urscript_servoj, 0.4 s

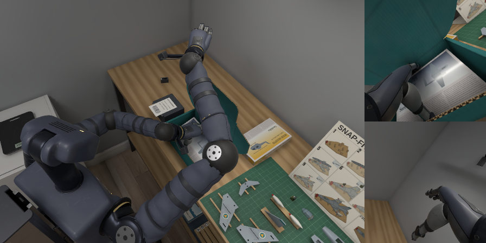R joints 128 22 -102 76 -112 36 -126, 696 2 1232, 62 28 -73, 67 30 68, 96, tips 15 -12 123, 21 106 124, 4 106 125, -13 107 122, -28 104 102. L joints 69 6 -70 101 26 -87 60, 540 -118 863, 21 -7 -98, -91 35 -22, 96, tips 16 27 115, 21 -121 114, 4 -120 116, -13 -120 114, -28 -112 96. Torso joints 543. Base. Camera -50 -488 1837, 51 39 -76, 60 -80 -1
servoj([2.2295, 0.3858, -1.7752, 1.3293, -1.9481, 0.6347, -2.1927]) # right
rq_move(0) # right
set_thumb([0.015, -0.012, 0.123]) # right
set_index([0.021, 0.106, 0.124]) # right
set_middle([0.004, 0.106, 0.125]) # right
set_ring([-0.013, 0.107, 0.122]) # right
set_little([-0.028, 0.104, 0.102]) # right
servoj([1.1969, 0.0972, -1.2201, 1.7560, 0.4586, -1.5183, 1.0394]) # left
rq_move(0) # left
set_thumb([0.016, 0.027, 0.115]) # left
set_index([0.021, -0.121, 0.114]) # left
set_middle([0.004, -0.120, 0.116]) # left
set_ring([-0.013, -0.120, 0.114]) # left
set_little([-0.028, -0.112, 0.096]) # left
set_torso([0.543])
set_base([0.000, 0.000, 0.0000])

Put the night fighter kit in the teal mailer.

servoj([1.1978, 0.0989, -1.2210, 1.7619, 0.4512, -1.5187, 1.0424]) # left
set_thumb([0.015, 0.030, 0.113]) # left
set_index([0.021, -0.122, 0.113]) # left
set_middle([0.004, -0.122, 0.115]) # left
set_ring([-0.013, -0.121, 0.113]) # left
set_little([-0.028, -0.115, 0.095]) # left
set_base([0.000, 0.000, -0.0002])
